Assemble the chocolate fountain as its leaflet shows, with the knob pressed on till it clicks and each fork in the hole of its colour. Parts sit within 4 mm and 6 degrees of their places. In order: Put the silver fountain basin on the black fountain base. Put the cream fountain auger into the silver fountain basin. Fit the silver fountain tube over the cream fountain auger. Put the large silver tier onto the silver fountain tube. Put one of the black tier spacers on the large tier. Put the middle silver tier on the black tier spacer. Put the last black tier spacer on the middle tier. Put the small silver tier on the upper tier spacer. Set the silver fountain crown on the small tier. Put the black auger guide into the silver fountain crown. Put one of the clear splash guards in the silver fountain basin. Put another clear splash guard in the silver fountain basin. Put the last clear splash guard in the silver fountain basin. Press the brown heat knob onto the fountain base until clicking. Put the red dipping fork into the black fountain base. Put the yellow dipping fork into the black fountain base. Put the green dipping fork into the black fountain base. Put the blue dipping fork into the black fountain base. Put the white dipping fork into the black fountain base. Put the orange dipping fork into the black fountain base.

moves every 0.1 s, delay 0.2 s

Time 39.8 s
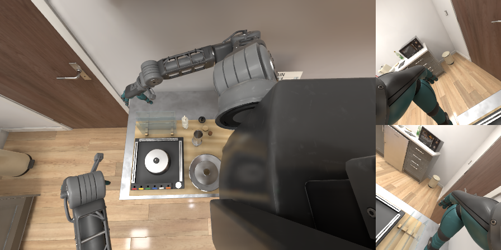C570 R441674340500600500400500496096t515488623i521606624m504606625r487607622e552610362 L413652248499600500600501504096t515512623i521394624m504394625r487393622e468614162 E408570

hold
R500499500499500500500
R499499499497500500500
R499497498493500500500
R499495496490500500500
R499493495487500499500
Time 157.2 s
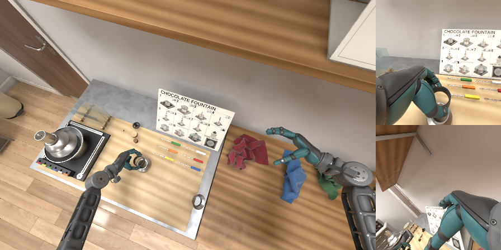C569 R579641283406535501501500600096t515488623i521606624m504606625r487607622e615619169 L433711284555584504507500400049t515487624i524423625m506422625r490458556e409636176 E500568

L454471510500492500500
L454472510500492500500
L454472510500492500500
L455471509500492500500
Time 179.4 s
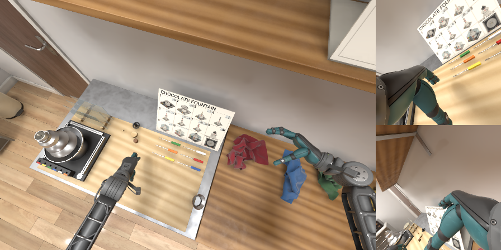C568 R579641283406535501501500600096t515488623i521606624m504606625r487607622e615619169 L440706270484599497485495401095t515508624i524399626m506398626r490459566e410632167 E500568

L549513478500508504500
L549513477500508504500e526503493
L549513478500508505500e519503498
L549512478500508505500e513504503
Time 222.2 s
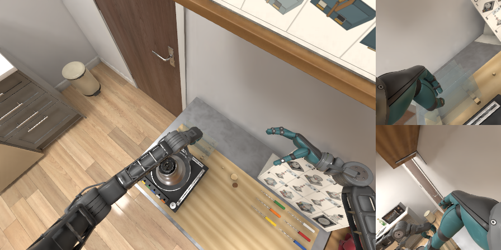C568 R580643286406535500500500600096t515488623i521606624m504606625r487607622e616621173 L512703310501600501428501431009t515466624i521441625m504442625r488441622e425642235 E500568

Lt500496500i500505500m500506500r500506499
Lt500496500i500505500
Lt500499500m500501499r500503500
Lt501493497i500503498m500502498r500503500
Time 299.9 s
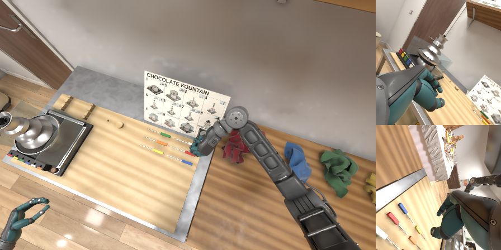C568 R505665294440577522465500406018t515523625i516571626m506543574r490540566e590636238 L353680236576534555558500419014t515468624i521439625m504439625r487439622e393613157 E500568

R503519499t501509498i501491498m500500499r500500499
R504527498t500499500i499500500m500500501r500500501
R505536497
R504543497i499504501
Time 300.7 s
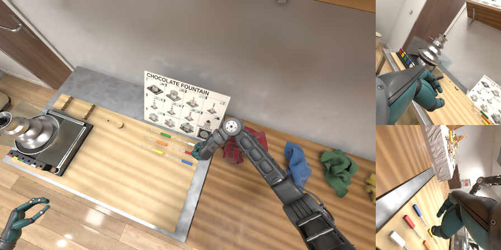C568 R507690293440577522465500406013t515527624i515567625m506543574r490540566e588639234 L353680236576534555558500419014t515468624i521439625m504439625r487439622e393613157 E500568

R500521501
R500513500
R500506500
hold
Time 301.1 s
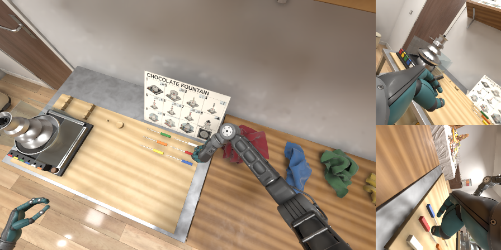C568 R508702293441577522465500406013t515527624i515567625m506543574r490540566e585640234 L353680236576534555558500419014t515468624i521439625m504439625r487439622e393613157 E500568

hold
hold
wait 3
R500505500500501500500
R500510499
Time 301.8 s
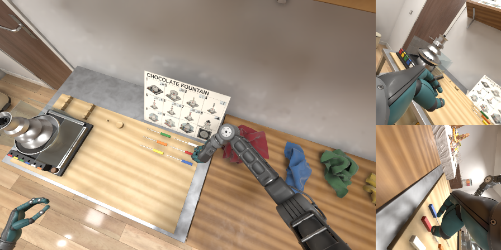C568 R508703293441577522465500406013t515527624i515567625m506543574r490540566e585640234 L353680236576534555558500419014t515468624i521439625m504439625r487439622e393613157 E500568

R499514499
R499516500
R499515500
R500512500
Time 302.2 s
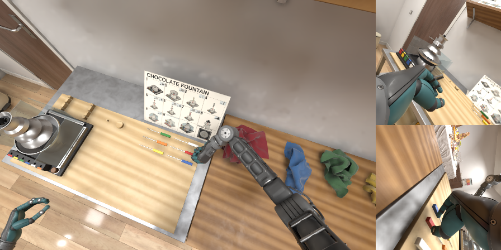C568 R508708293441578523465500407013t515527624i515567625m506543574r490540566e583640234 L353680236576534555558500419014t515468624i521439625m504439625r487439622e393613157 E500568

R500507500
hold
hold
hold
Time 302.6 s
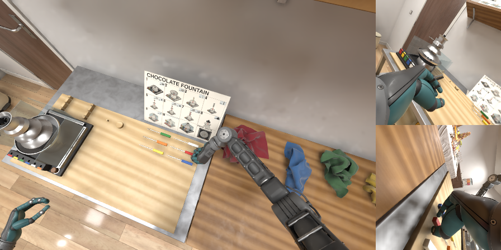C568 R507712293441577523465501407013t515527624i515567625m506543574r490540566e581641235 L353680236576534555558500419014t515468624i521439625m504439625r487439622e393613157 E500568

Rt500504500i500495500
hold
Rt500504500i500495500
Rt500504500i501495500
Ri501495500
Rt500503500i501495500
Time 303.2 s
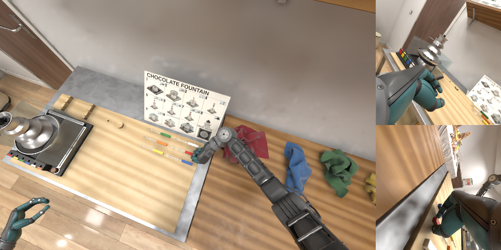C568 R507712293441578523465501407008t515530624i515563625m506543574r490540566e581641235 L353680236576534555558500419014t515468624i521439625m504439625r487439622e393613157 E500568

Rt500503500i501494500
Rt500504500i501494499
Rt499500500i500496499
Rt500505498i501492497m500500499r500500499
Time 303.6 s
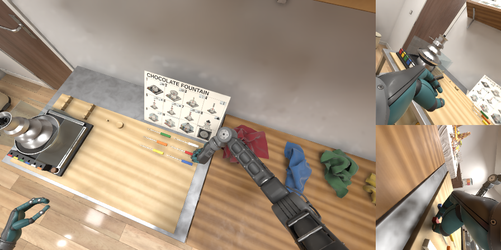C568 R507712293441577523465500406003t515533624i516560626m506543574r490540566e581641235 L353680236576534555558500419014t515468624i521439625m504439625r487439622e393613157 E500568

Rt501511496i502487495m500500497r500500497
Rt502511497i502489496
Rt501506498i501494498m500500497r500500497
Rm500500497r500500497
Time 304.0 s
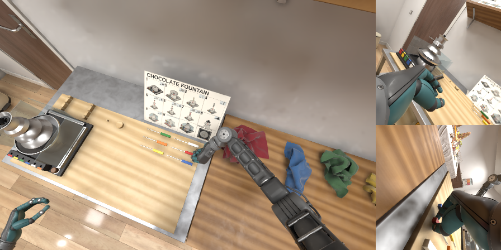C568 R508712293441578523464500407001t515533624i516557626m506543573r490540565e581641235 L353680236576534555558500419014t515468624i521439625m504439625r487439622e393613157 E500568

Rm500500497r500500497
Rm500500497r500500497
hold
R500498500m500500497r500501498 L501498501
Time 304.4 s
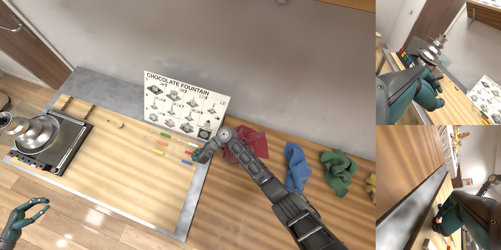C568 R508712293441578523464501407002t515533624i516557626m507543568r490540560e581641235 L353680236576534555558500419014t515468624i521439625m504439625r487439622e393613157 E500568

R500494500 L503493503500501500500
R498488498499502498500 L505486507500503500500e505500497
R493482494498506496500 L507478512500505500500e509503497
R487477489498509494500 L510470516500506500500e510504496
R482474486497512492500 L512462519500507500500e510505496
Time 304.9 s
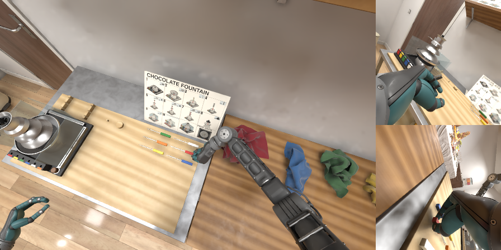C568 R507709292442578523463500407002t515533624i516557625m507544566r490541559e582640234 L354677238577534553557500418014t515468624i521439625m504439625r487439622e394613156 E500568

R480473484495513491500 L514457520500509500500e510508499
R479473485494514491500 L514455521501509499500e506506501
R479473485494514491500 L514454520501509499500e501505504
R478474484493514492500 L513454518500510500500e495499503
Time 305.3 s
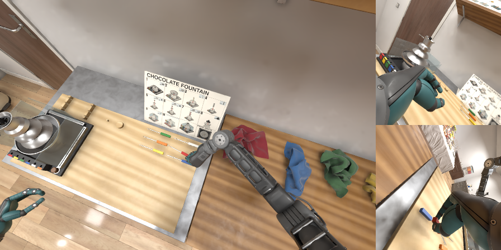C568 R500699287456585528449501414002t515533624i516557625m507544566r490541559e585642228 L359661245583535544547500412014t515468624i521439625m504439625r487439622e399615155 E500568

R478474484493514493500e486505493 L513454517500510500500e492499505
R477472484492514493500e482506495 L513453516500510500500e491501508
R479472485492514493500e481505498 L513452515500511500500e486496508
R481473488492514493500 L513451514501511499500e480490508
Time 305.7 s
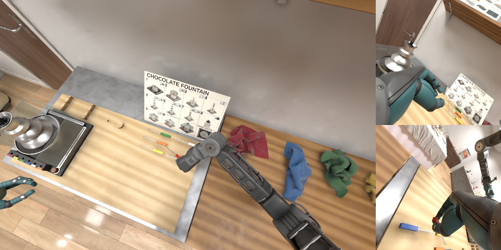C568 R491687280472592527432501427002t515533624i516557625m507544566r490541559e581643225 L365641253588534532534500406014t515468624i521439625m504439625r487439622e397616156 E500568

R484476490492512495500e485502505 L512451513501512499500e478490510
R488480493493510496500e493499511 L511452512500512499500e481499518
R493485496495508497500e498497511 L509456510500511499500e482500520
R495489497497505498500 L508462508500510500500
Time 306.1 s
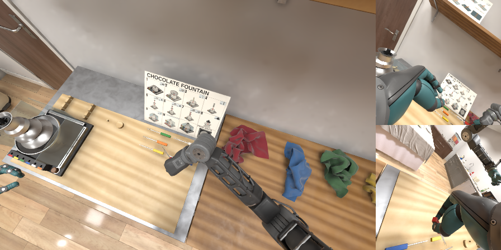C568 R483676274486597520419500442002t515533624i516557625m507544566r490541559e573645225 L371620258592534517518500402014t515468624i521439625m504439625r487439622e390613159 E500568

R497495497498503499500 L505471505500507500500
L504481503500505499500
L503490501500503499500
L501496500
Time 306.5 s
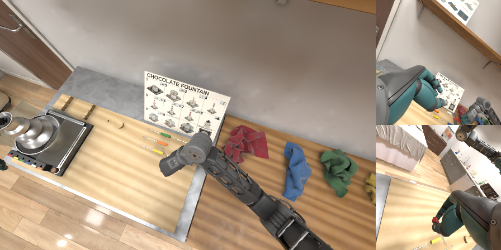C568 R481671272491598516414500449002t515533624i516557625m507544566r490541559e572645228 L374603261594534503504500400014t515468624i521439625m504439625r487439622e382611166 E500568

R500500500
hold
hold
L500500500
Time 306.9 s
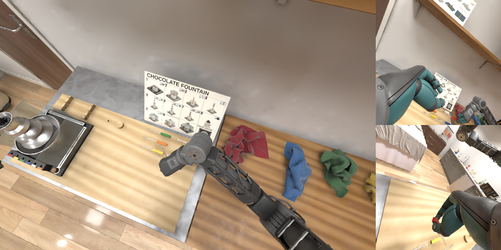C568 R481671272491598515414500450002t515533624i516557625m507544566r490541559e572645228 L375600261594534501501500400014t515468624i521439625m504439625r487439622e381610167 E500568

hold
L499500500
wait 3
B500502499
B502505495
B504510488
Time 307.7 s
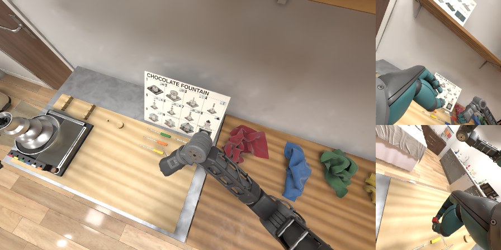C568 R481671272491598515414500450002t515533624i516557625m507544566r490541559e572645228 L375601261594534501501500400014t515468624i521439625m504439625r487439622e381610168 E500568

B506516482
B508522476
B509528470
B510534464
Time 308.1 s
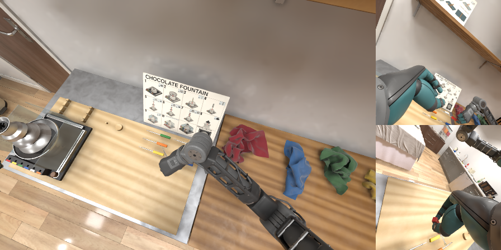C568 R482672270491598515413500451002t515533624i516557625m507544566r490541559e572645224 L376601260594534500500500400014t515468624i521439625m504439625r487439622e380611166 E500568

B511539459
R499499500500500499500 B512544455
B512550451
B510555447
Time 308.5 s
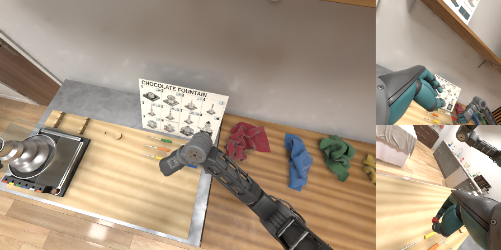C569 R482670269491598516413500451002t515533624i516557625m507544566r490541559e572643223 L376599260594534499499500400014t515468624i521439625m504439625r487439622e380609167 E500568

B508559443
B507563440
B504567437
R499500501 B501570435
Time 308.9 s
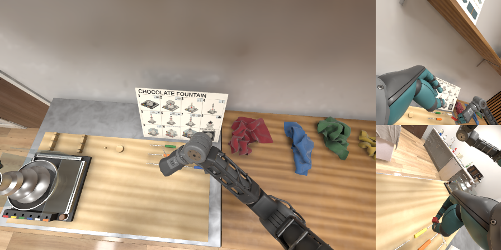C568 R479671272492598516411501454002t515533624i516557625m507544566r490541559e565644222 L373600266594534496496500400014t515468624i521439625m504439625r487439622e369610176 E500568

Rt502507499i501495499m500501499r500501499 B498572434
B494572434
B490571433
B486570434
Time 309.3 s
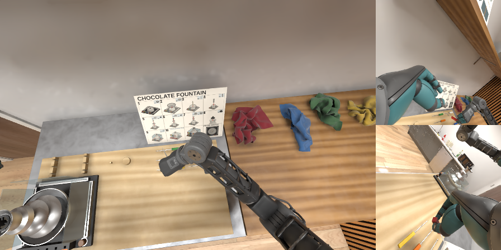C568 R482671270492598516412501452002t515533624i516557626m507544566r490542559e571644223 L375600262594534498498500400014t515468624i521439625m504439625r487439622e378610168 E500568

Rt501505498i501493497 B483569435
B481566436
B479561438
B477556442
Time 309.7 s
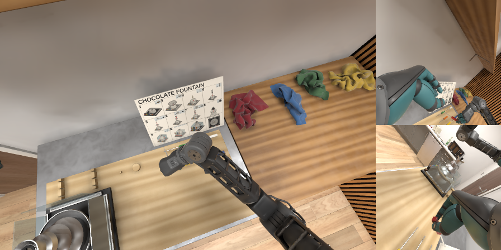C568 R481670270492598515412501452002t516534624i516558626m507545565r490542558e571644224 L375600262594534498498500400014t515468624i521439625m504439625r487439622e378610168 E500568

B476552445
B475547448
B476542452
B478536457
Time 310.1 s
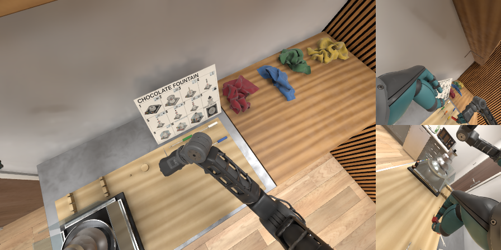C568 R480669265492598515412501452002t516533624i516557625m507545565r490542558e569642219 L373598257594534498498500400014t515468624i521439625m504439625r487439622e376608163 E500568

B479530462
B482525468
Rt500507499i501495499 B485521474
B487515479
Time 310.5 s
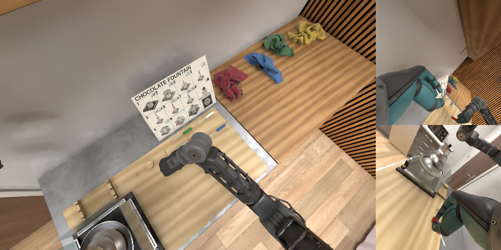C569 R482673268492598516412501452002t516533624i516557625m507545565r490542558e572647222 L375602260594534498498500400014t515468624i521439625m504439625r487439622e379612166 E500568

B491510485
B495507491
Rt500505498i500493498
hold
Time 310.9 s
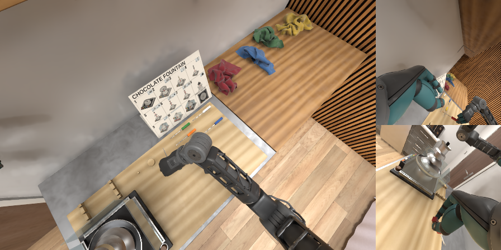C568 R484667267492599515413501451002t516534624i517558626m507545565r490542558e574641222 L377597257594534500500500400014t515468624i521439625m504439625r487439622e382606163 E500568

hold
hold
R499500500
hold
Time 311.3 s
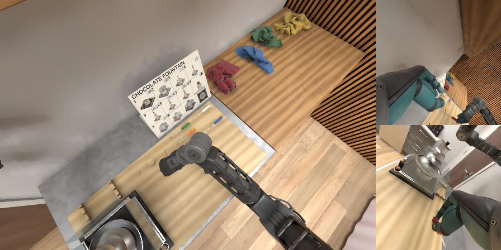C568 R484667267492598515413501450002t516534624i516558626m507545565r490542558e574641223 L377597257594534500500500400014t515468624i521439625m504439625r487439622e382606163 E500568

hold
E501500
E511500
E535500
